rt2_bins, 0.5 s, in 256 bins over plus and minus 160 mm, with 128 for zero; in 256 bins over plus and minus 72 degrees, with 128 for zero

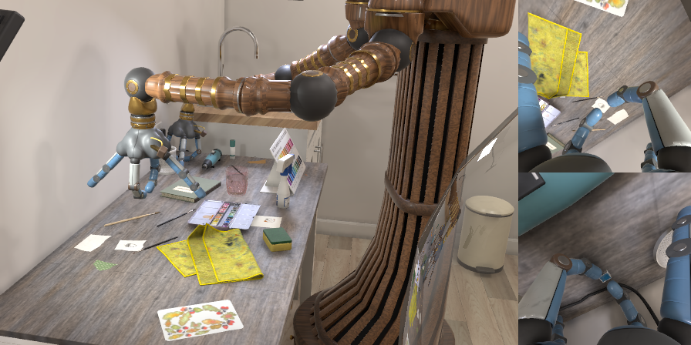R 787 -447 7, 14 8 -99, 98 14 15, 21, tips 0 -20 163, 144 0 159, 0 20 163, -146 0 158. L 723 498 220, 0 0 -100, 17 99 0, 20, tips 0 20 163, 146 0 157, 0 -20 163, -146 0 157. Base. Camera 417 1830 749, 1 -95 -33, -100 -2 3

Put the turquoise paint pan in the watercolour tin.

0 128 128 128 128 128 128 246 128 134 128 128 128 128 128 121 128 128 128 128 128 128 128 128 128 128 228 128 128 128 128 128 128 128 128 128 128 128 128 128 128 128
